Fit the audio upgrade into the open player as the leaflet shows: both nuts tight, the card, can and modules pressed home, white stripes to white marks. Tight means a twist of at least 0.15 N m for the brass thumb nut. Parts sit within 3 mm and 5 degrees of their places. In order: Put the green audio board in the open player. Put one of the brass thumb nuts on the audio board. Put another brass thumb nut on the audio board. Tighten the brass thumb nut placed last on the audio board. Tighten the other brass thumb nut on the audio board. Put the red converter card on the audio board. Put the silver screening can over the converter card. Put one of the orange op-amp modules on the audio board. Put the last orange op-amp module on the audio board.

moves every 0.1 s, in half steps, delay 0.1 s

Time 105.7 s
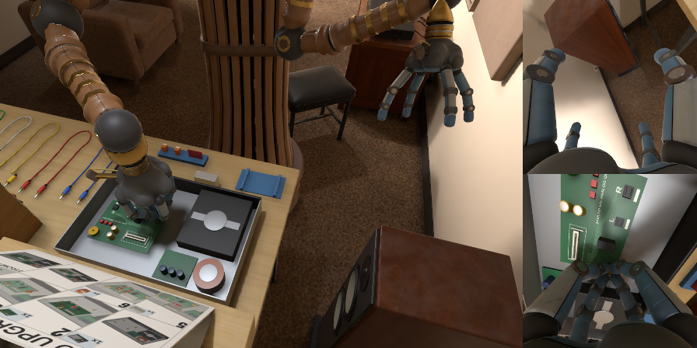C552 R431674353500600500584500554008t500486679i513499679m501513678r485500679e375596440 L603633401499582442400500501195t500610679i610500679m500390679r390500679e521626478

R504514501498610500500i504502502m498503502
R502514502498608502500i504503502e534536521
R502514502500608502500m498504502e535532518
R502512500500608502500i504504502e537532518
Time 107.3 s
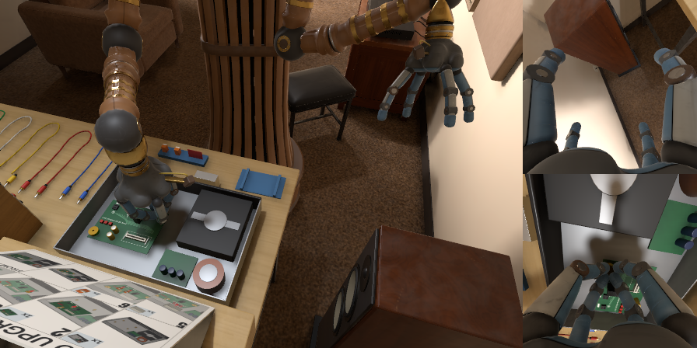C552 R432674352500600500412500452007t500486679i519504681m499512678r484501679e403615452 L603633401499582442400500501195t500610679i610500679m500390679r390500679e521626478

R501512504500604500500m501511505r503499499e525508505
R501512506500604500500i497498498r504498499
R501512504500604500500
R499512504500604498500m500510506
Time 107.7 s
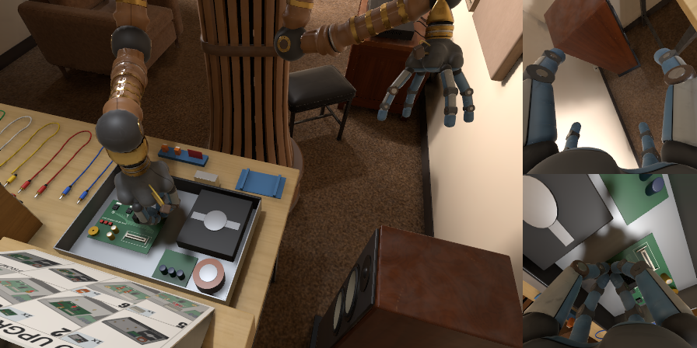C552 R432674352500600500404500528008t500486679i515500679m501514678r485501680e409617453 L603633401499582442400500501195t500610679i610500679m500390679r390500679e521626478

R499512504500602498500r503498498
R499512504500574500500m499510505
R501514504500532500500m499510505
Rm498510505
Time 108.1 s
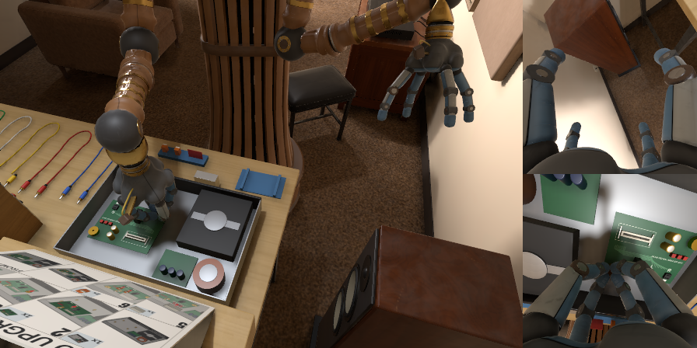C552 R432674352500600500437500578009t500486679i514500679m502515679r486499679e412617454 L603633401499582442400500501195t500610679i610500679m500390679r390500679e521626478

hold
hold
R499504504m497509505r502500499
R499492504e492500500
R499490506500472500500m496509504r499501500e486498499
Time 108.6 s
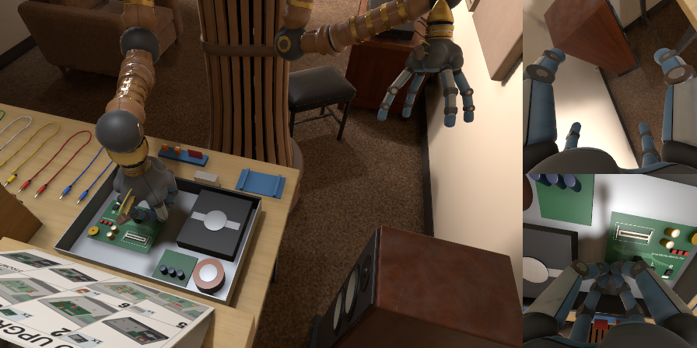C552 R432673352500600500437500578011t500486679i514500679m502516680r487499678e412618454 L603633401499582442400500501195t500610679i610500679m500390679r390500679e521626478

R497492505498432500500m499500499e482494496
R497496504498408500500m501493496e479492494
R500498502500398500500m501492496
R500498502500396500500
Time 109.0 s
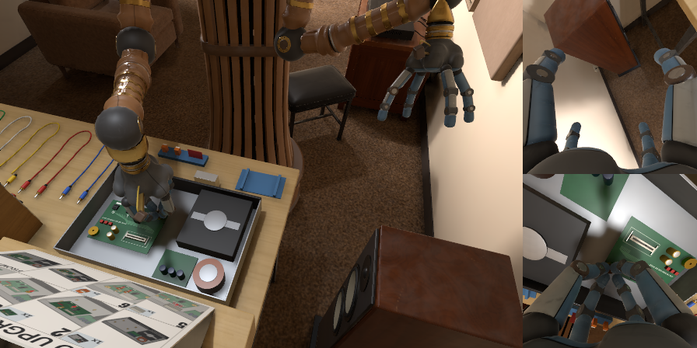C552 R432672353500600500410500544014t500486679i514500679m499520681r486500678e409617454 L603633401499582442400500501195t500610679i610500679m500390679r390500679e521626478

R500498502500398498500
R498498502500398498500e472488488
R500498502500396500500
R500498502500396500500
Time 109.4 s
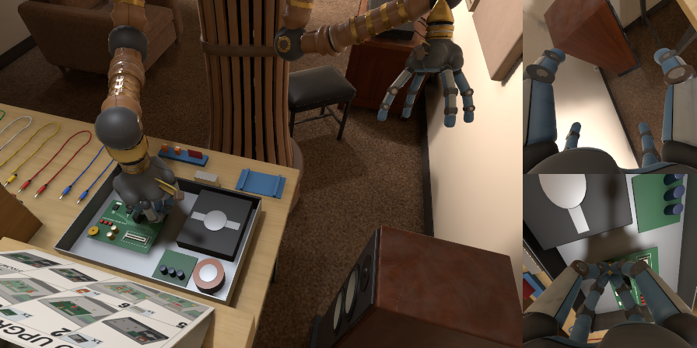C552 R432672353500600500409500458009t500486679i514500679m499515679r486500678e402615452 L603633401499582442400500501195t500610679i610500679m500390679r390500679e521626478

R500498502500398500500e470484486
R498498502500398500500
R500500502502396498500
R500500502502396498500
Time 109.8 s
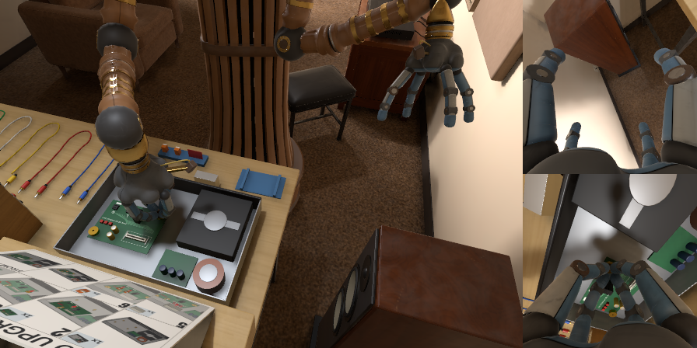C552 R432672353500600500466500406009t500486679i514500679m499515679r486500678e396612450 L603633401499582442400500501195t500610679i610500679m500390679r390500679e521626478

R500498502500398500500e465480482
R498498502498398500500
R500498502500396500500
R502498502500396498500
